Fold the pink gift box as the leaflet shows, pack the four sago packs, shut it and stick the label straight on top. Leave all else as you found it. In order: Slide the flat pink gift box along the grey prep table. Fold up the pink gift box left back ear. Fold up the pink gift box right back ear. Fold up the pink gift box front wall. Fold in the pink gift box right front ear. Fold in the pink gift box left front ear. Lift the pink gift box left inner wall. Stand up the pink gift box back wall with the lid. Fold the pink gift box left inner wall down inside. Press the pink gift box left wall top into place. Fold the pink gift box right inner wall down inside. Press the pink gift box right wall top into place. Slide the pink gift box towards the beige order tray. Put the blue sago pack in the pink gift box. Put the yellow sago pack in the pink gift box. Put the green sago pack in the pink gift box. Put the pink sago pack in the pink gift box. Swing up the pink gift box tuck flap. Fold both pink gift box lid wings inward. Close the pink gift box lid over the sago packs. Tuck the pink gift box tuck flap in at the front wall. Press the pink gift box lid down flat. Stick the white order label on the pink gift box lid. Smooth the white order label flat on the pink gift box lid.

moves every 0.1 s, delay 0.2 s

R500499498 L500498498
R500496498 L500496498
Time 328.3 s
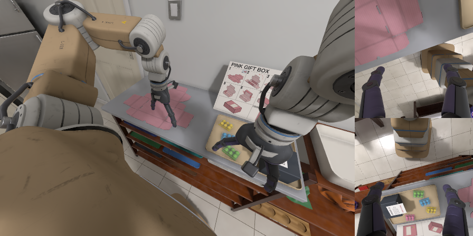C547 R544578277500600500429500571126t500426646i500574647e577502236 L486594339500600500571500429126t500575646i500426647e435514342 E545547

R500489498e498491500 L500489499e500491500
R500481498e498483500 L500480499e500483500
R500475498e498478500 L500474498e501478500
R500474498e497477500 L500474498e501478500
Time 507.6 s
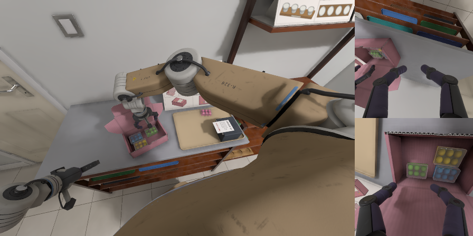C552 R462632342501597525415514449074t500454646i500544647e509541315 L414623281497582557411524461030t500523646i500477647e373546210 E468552

hold
R504498499
hold
hold
hold
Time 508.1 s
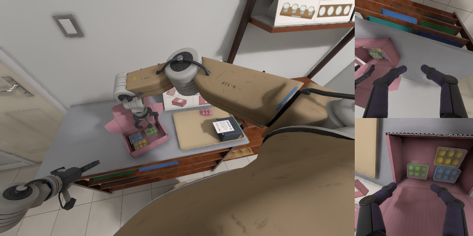C552 R463632342501597525415514449074t500454646i500544647e510540316 L414623281497582557411524461030t500523646i500477647e373546210 E468552

R524498508500504501500i500501500
R546498518500509501500t500499500i500502500
R553498522499510501500
R554498522499510501500t500498500i500502500e543495527
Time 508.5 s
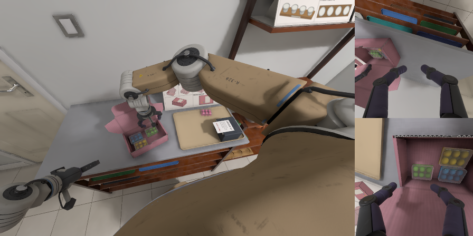C552 R475631347502597525411513456075t500454646i500545647e519539323 L415623281497582557411524461030t500523646i500477647e373546211 E468552

R552498521499509501500t500499500e543494522
R550498519499509501500t500499500i500502500e542497518
R551498520500510501500t500499500e542497514
R553499521500510501500t500498500i500502500e543496511
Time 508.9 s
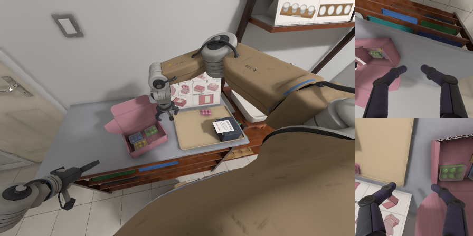C552 R494630355503597524406511467078t500453646i500547647e538536334 L414622281497582557411524461030t500523646i500477647e373545210 E468552

R551498521499509501500
R551499521499509501500t500498500i500502500
R552498521500510501500t500499500i500501500
R552498520500510501500t500499500i500502500
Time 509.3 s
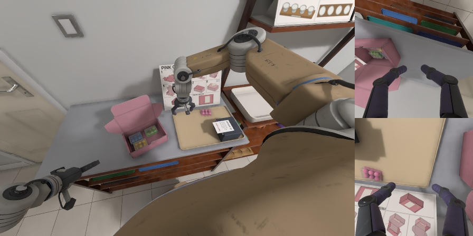C552 R520631366505597523402509483082t500450646i500549647e558535338 L414623281497582557411524461030t500523646i500477647e373546210 E468552

R550498520500509501500t500499500i500501500
R549498520500509500500t500498500i500502500
R551498521500510500500
R547498519500509501500t500499500e522497496
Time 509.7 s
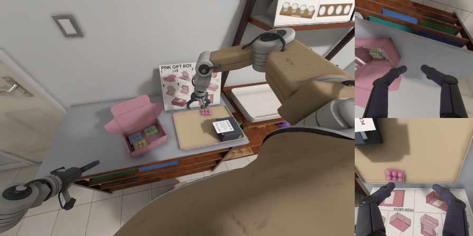C552 R539631375507597522400508496084t500449646i500550647e575536336 L414623281497582557411524461030t500523646i500477647e372546210 E468552

R529498511500505501500e512499497
R510497503500502500500e501500501
hold
hold
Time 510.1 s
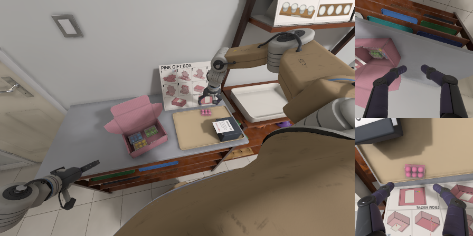C552 R552631380507598520400507504086t500449646i500551647e582535335 L414623281497582557411524461030t500523646i500477647e372546210 E468552

hold
hold
R499499498
R497498498
hold
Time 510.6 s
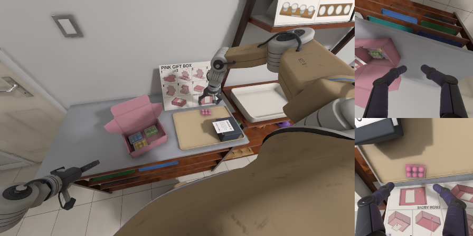C552 R552631380508598520400507505086t500449646i500551647e582535335 L414623281497582557411524461030t500523646i500477647e372546210 E468552

R499498498
hold
hold
R504514502500498500500t500502500i500498500
R506530505500496500500t500501500i500499500
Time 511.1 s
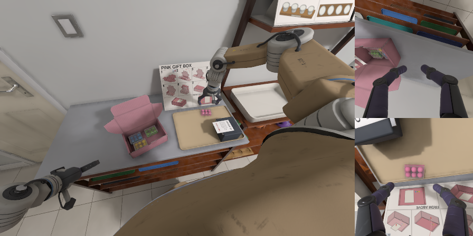C552 R551631380508598520400507505086t500449646i500551647e581535335 L414623281497582557411524461030t500523646i500477647e372546210 E468552

R504536503
R502535500
R501531498
R501524498
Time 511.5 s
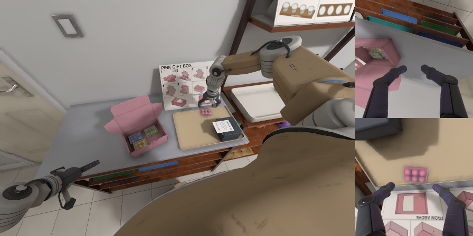C552 R553646382507598520400507501084t500450646i500550647e578544335 L414623281497582557411524461030t500523646i500477647e372546210 E468552

R500512499
hold
hold
R500498498t500505500i500494500
